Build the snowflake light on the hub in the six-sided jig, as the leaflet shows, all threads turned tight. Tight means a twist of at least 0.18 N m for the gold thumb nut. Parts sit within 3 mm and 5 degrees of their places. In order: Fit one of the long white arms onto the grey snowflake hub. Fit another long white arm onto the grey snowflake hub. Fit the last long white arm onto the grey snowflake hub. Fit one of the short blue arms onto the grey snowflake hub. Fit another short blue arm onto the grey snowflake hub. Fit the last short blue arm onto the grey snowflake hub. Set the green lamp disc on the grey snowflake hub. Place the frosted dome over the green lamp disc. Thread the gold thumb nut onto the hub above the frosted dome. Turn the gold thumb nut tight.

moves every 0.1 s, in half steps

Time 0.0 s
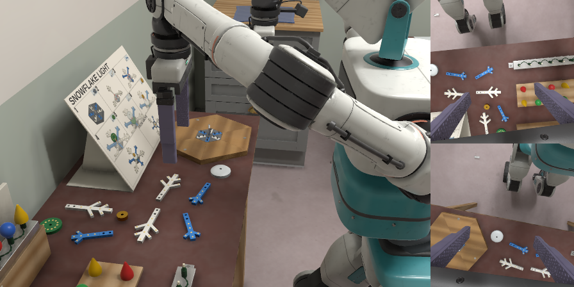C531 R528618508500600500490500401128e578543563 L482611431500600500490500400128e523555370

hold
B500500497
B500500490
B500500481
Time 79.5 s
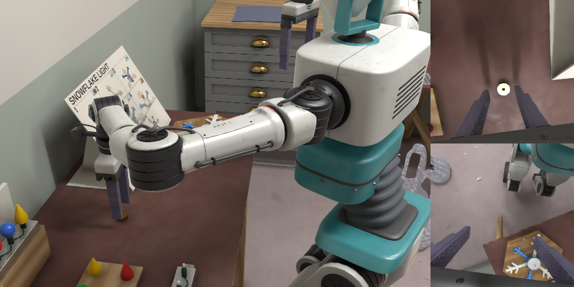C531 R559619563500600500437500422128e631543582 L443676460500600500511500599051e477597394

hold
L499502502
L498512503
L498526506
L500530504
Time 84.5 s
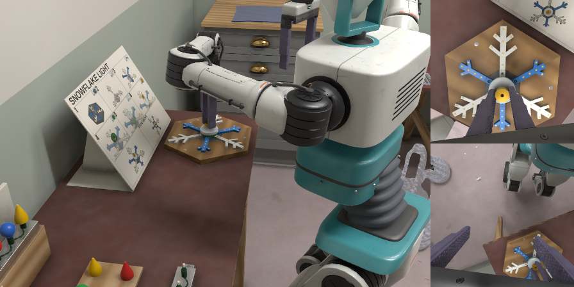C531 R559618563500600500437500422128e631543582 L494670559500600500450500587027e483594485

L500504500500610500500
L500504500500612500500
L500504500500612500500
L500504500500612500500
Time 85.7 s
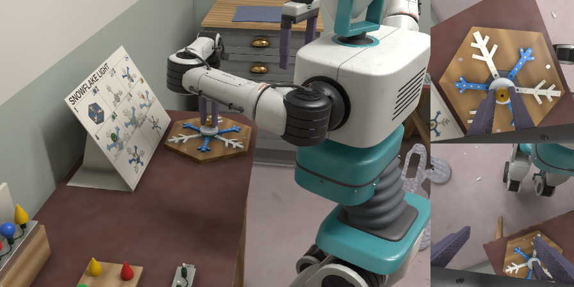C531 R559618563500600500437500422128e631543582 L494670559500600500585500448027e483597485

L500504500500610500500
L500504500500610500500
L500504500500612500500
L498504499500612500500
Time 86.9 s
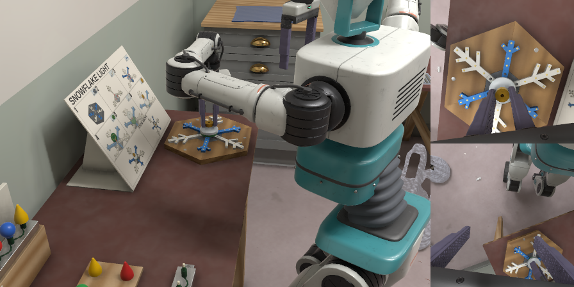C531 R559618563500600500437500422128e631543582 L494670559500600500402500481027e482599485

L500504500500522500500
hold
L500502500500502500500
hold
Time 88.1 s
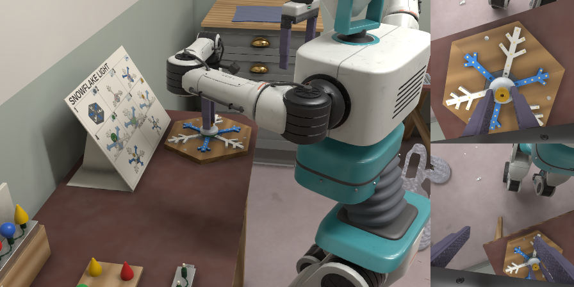C531 R559619563500600500437500422128e631542582 L494670559500600500481500402035e483598485

L500500500500390500500
L500500500501388498500
L500500500501388498500
L500500500500390500500
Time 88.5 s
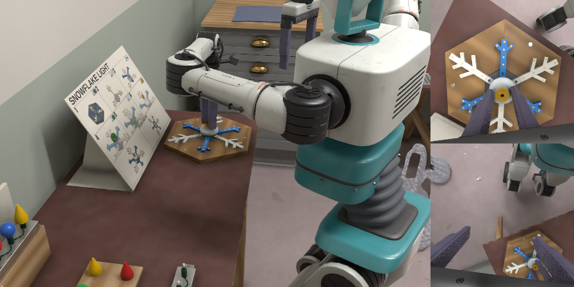C531 R559619563500600500437500422128e631542582 L494670559500600500553500415035e482598485

L500500500500390500500
L500498500500390500500
L500500500500390500500
L500500500500390500500e502490504
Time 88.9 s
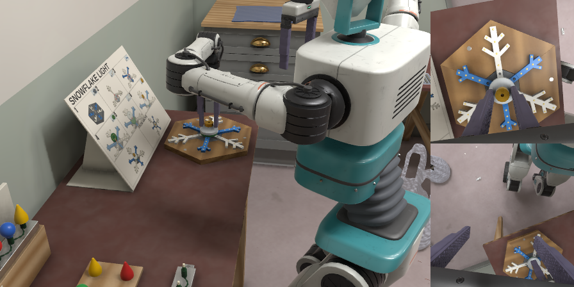C531 R559619563500600500437500422128e631542582 L494670559500600500600500494035e483597485

L500500500500390500500
L500498500500390500500
L500498500500390500500
L500500500500390500500
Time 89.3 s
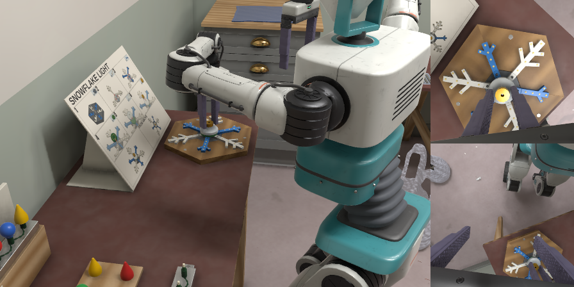C531 R559618563500600500437500422128e631543582 L494670559500600500571500571035e483595485

L500500500500390500500
L500500500500390500500
L500500500500390500500
L500500500500390500500
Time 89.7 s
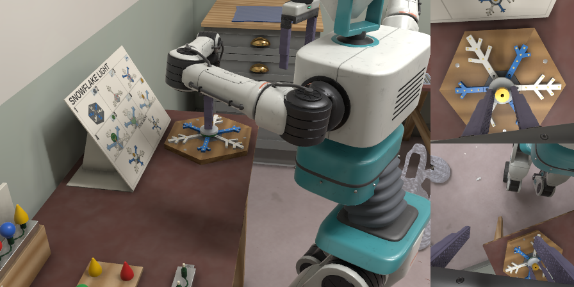C531 R559618563500600500437500422128e631543582 L494670559500600500494500600035e483595485

L500500500500390500500
L500500500500390500500
L500500500500396500465
L500500500500436500500
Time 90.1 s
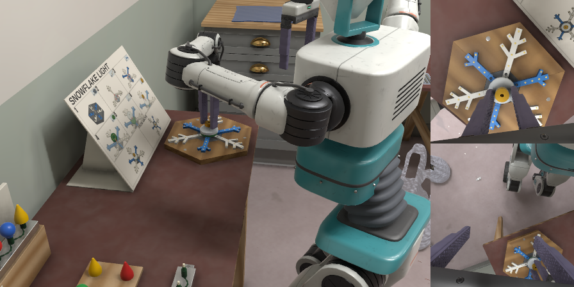C531 R559619563500600500437500422128e631543582 L494670559500600500426500567035e483594485

L500500500500478500500
hold
hold
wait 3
L500498500500548500500
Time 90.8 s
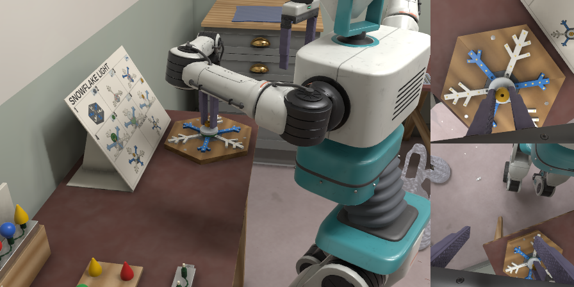C531 R559619563500600500437500422128e631543582 L494670559500600500423500564027e483594485

L500500500500594500500
L500500500500608500500
L500500500500610500500
L498500499500610500500
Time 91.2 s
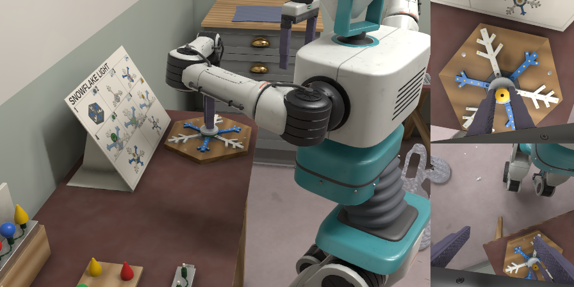C531 R559619563500600500437500422128e631543582 L494670559500600500490500600027e483595485

L498500499500610500500
L498500499500612500500
L500500500500612500500
L500500500499610502500
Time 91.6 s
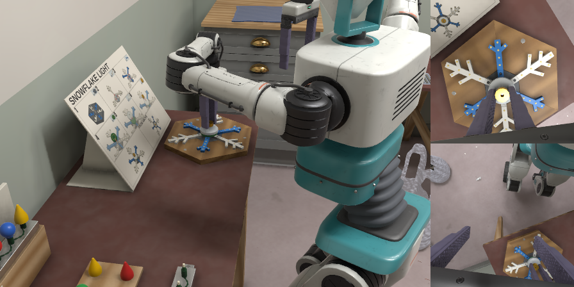C531 R559619563500600500437500422128e631543582 L494670559500600500568500573027e483596485

L498500499499610502500
L498500499500610500500
L498500499500610500500
L498500499500610500500
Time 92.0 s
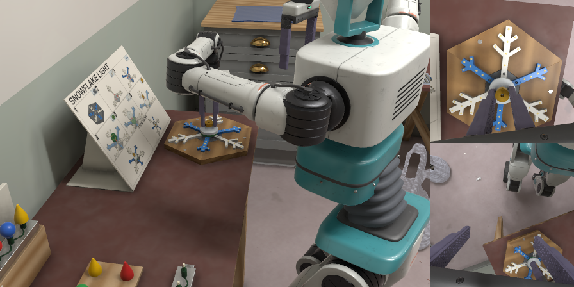C531 R559619563500600500437500422128e631543582 L494670559500600500600500508027e483597485

L498500499500610500500
L498500499500610500500
L498500499500610500500
L498500499500610500500
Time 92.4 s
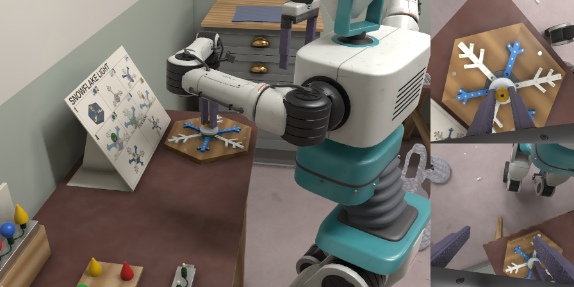C531 R559619563500600500437500422128e631543582 L494670559500600500572500431027e483598485

L498500499502612501500
L498500499501612503500
L500500500499610502500
L500500500499610502500
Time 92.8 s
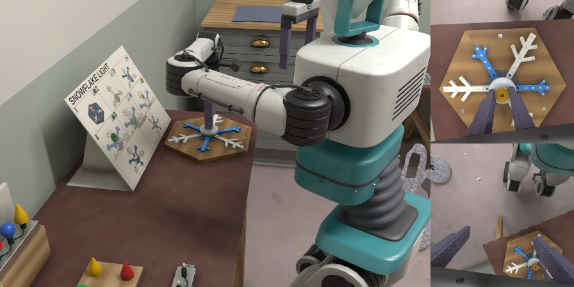C531 R559619563500600500437500422128e631543582 L494670559500600500486500401027e482598485

L500500500500610500500
L498500499500610500500
L498500499500610500500
L500500500499610502500
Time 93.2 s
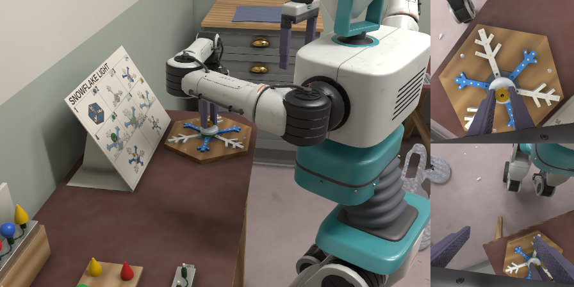C531 R559619563500600500437500422128e631543582 L494670559500600500417501445027e482599485

L500500500499604502510
L500500500500564500508
L498500499500522500500
hold
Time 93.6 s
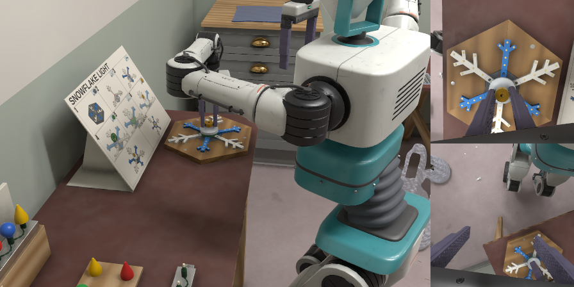C531 R559618563500600500437500422128e631543582 L494670559500600500400500491029e482599485

hold
hold
L502500501500492500500
L502500501500452500500
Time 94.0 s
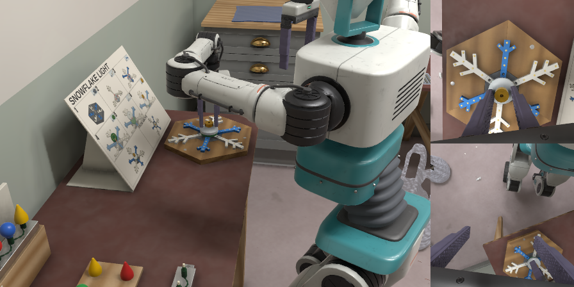C531 R559619563500600500437500422128e631543582 L494670559500600500401500489035e482599485

L500500500500412500500
L500500500500394500500e500492500
L500500500500390500500
L500500500500390500500
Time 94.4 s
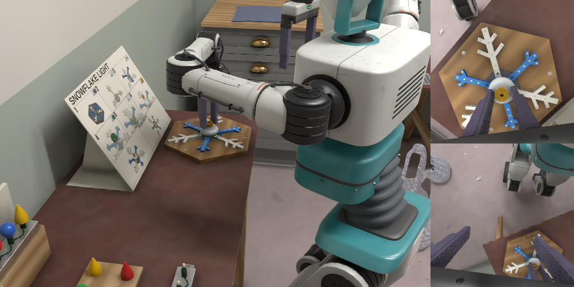C531 R559618563500600500437500422128e631542582 L494670559500600500427500432035e483598485

L500500500500390500500
L500498500500388500500
L500500500500388500500
L500500500501390498500
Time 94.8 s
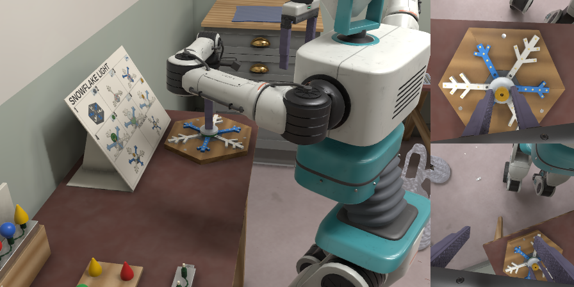C531 R559619563500600500437500422128e631542582 L494670559500600500514500401035e483598485

L500500500501390498500
L500500500500390500500
L500500500500390500500
L500500500500390500500
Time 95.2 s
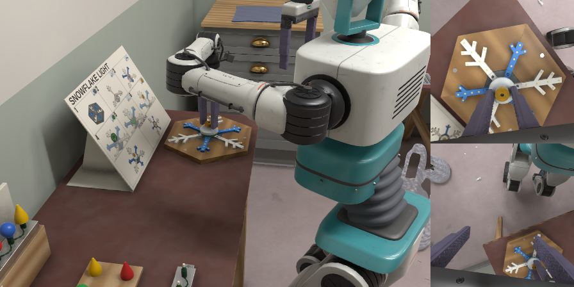C531 R559619563500600500437500422128e631542582 L494670559500600500577500436035e482597485

L500500500500390500500
L500500500500390500500e502490504
L500500500500390500500
L500498500500390500500
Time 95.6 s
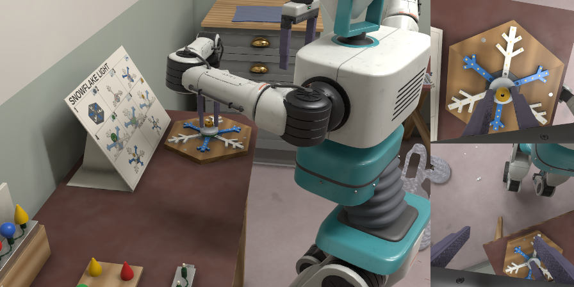C531 R559619563500600500437500422128e631544582 L494670559500600500597500525035e483596485

L500498500500390500500
L500500500500390500500
L500500500500390500500
L500500500500390500500
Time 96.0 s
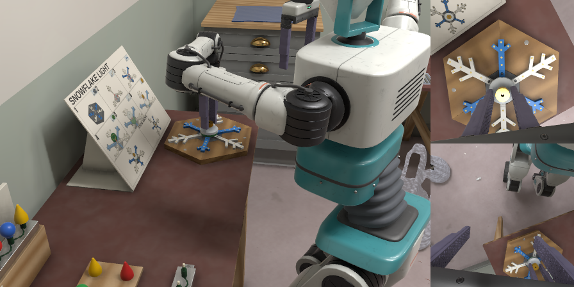C531 R559618563500600500437500422128e631543582 L494670559500600500546500589035e483595485

L500500500500390500500
L500502500500390500500
L500502500500390500500
L500500500500388500500
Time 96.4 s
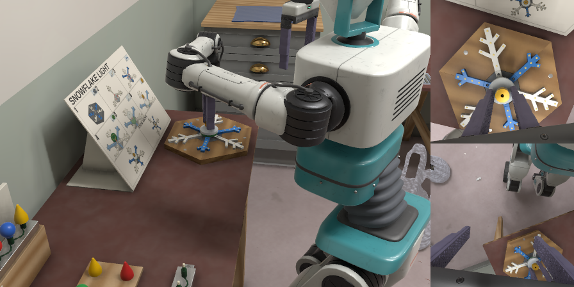C531 R559619563500600500437500422128e631543582 L494670559500600500464500593035e483594485

L500498500500396500465
L500500500500438500500
L500500500500480500500
hold
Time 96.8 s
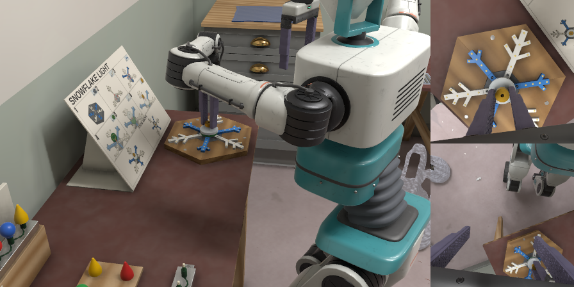C531 R559619563500600500437500422128e631543582 L494670559499600500424499565027e483594485

hold
hold
L500500500500546500500
L500500500500594500500
L500500500500608500500
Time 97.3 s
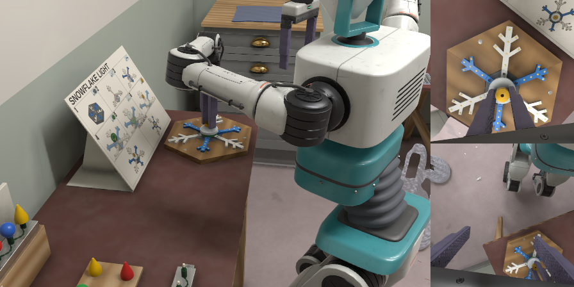C531 R559619563500600500437500422128e631543582 L494670559500600500442500581027e483594485

L500500500500610500500
L500500500500610500500
L500500500500610500500
L501500498500610500500
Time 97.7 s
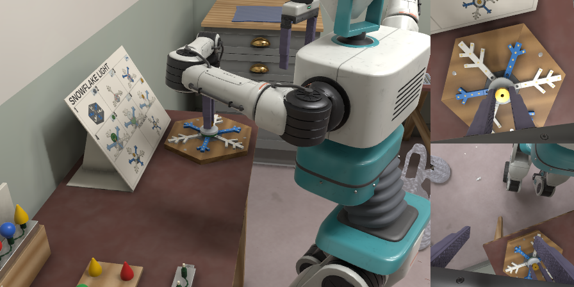C531 R559619563500600500437500422128e631543582 L494670559500600500532500595027e483596485

L501500498500610500500
L501500498500612500500
L501500498499612502500
L499500497499610502500
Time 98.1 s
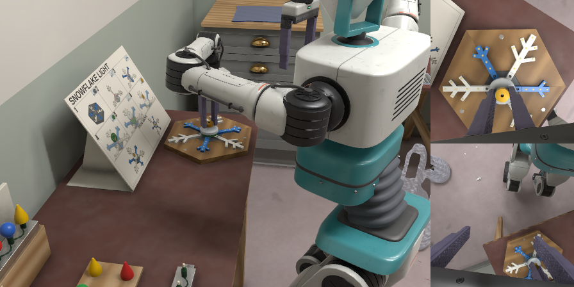C531 R559619563500600500437500422128e631543582 L494670559500600501588500548027e483597485

L499500497500610500500
L498500499500610500500
L498500499499610502500
L498500499499610502500
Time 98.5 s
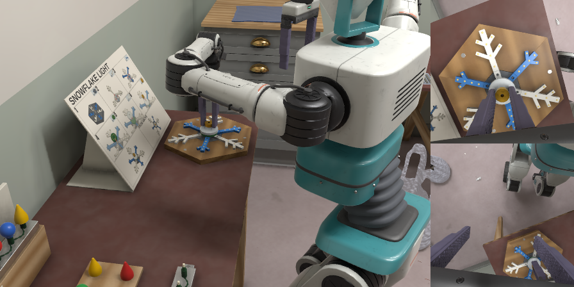C531 R559619563500600500437500422128e631543582 L494670559500600501590500457027e482597485

L498500499499610502500
L498500499500610500500
L498500499500610500500
L498500499499610502500
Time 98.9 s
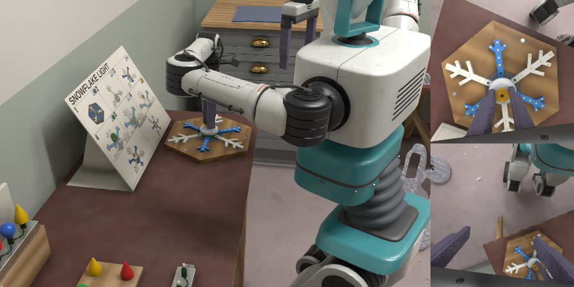C531 R559619563500600500437500422128e631543582 L494670559500600500528500404027e482598485

L498500499499612502500
L498500499500612500500
L498500499500610500500
L498500499499610502500
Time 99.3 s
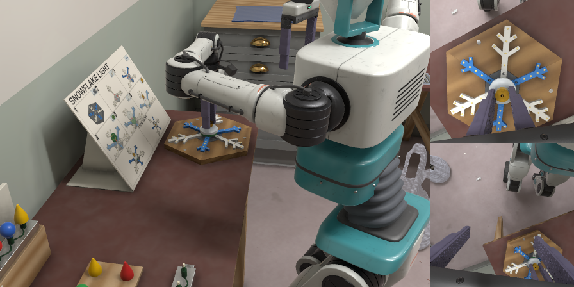C531 R559619563500600500437500422128e631543582 L494670559501600500455501411027e482599485

L500500500499610502500
L500500500500610500500
L500500500500602500510
L500500500500564500508
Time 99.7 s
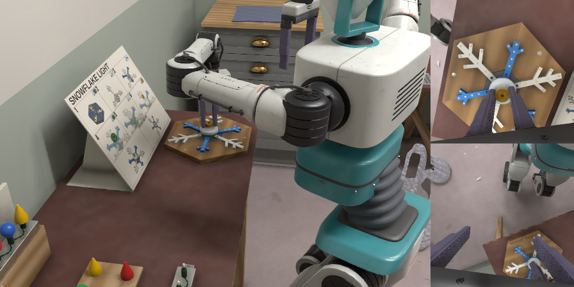C531 R559618563500600500437500422128e631543582 L494670559500600500402500482027e482599485

hold
L500500500500504500500
hold
hold
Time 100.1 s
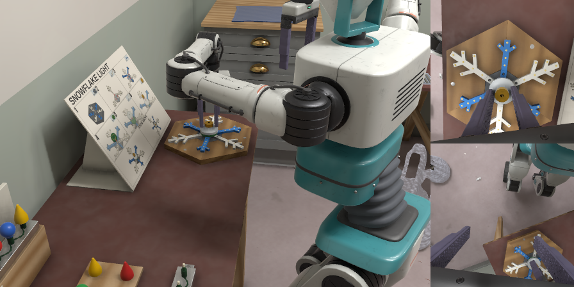C531 R559619563500600500437500422128e631543582 L494670559500600500400500492035e482599485

L500500500500492500500
L500500500500452500500e499492497
L500500500500410500500
L500500500500394500500
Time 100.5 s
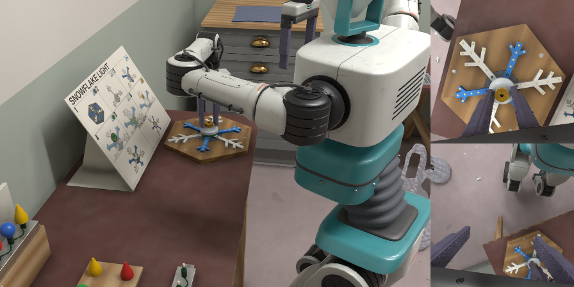C531 R559618563500600500437500422128e631543582 L494670559500600500410500457035e482598485

L500500500500390500500
L500500500500390500500
L500500500500390500500
L500500500500390500500
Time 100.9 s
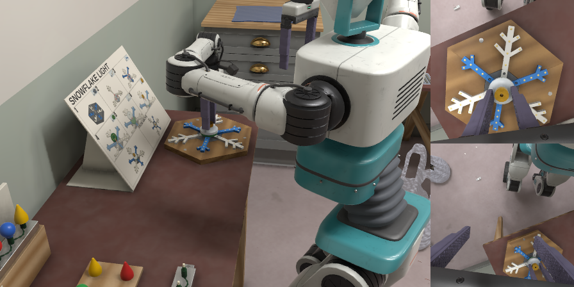C531 R559619563500600500437500422128e631543582 L494671559500600500471500404035e482598485

L500500500500390500500
L500500500500390500500
L500500500500390500500
L500500500500390500500
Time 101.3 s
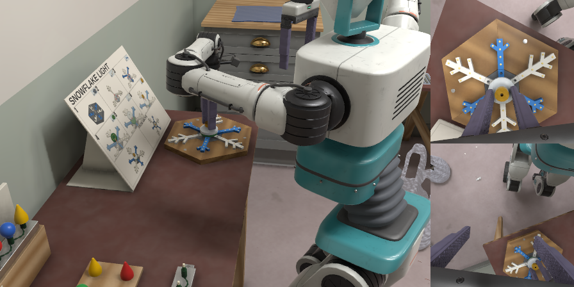C531 R559619563500600500437500422128e631543582 L494671559500600500553500415035e483598485

L500500500500390500500
L500500500500388500500
L500500500500388500500
L500500500500390500500
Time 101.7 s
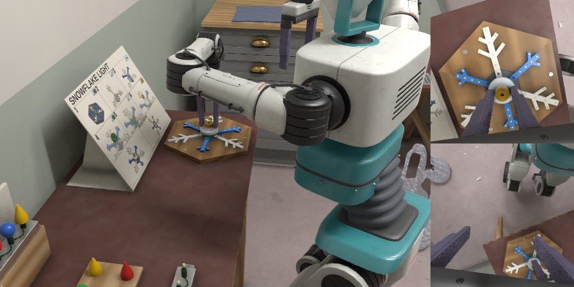C531 R559619563500600500437500422128e631543582 L494671559500600500599500484035e483597485

L500500500500390500500
L500500500500390500500e499490497
L500500500500390500500
L500500500500390500500
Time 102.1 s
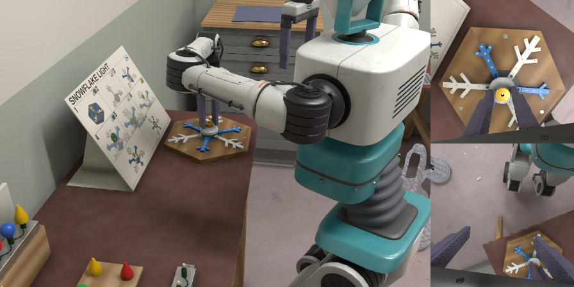C531 R559618563500600500437500422128e631542582 L494670559500600500578500563035e483596485

L500500500500390500500
L500500500500390500500
L500500500500390500500
L500500500500390500500
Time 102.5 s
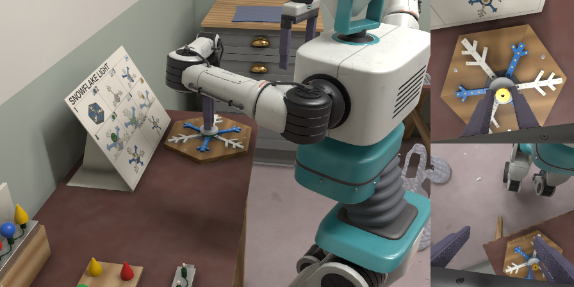C531 R559619563500600500437500422128e631542582 L494671559500600500515500599035e483595485

L500500500500390500500
L500500500500390500500
L500498500500398500465
L500500500500436500500
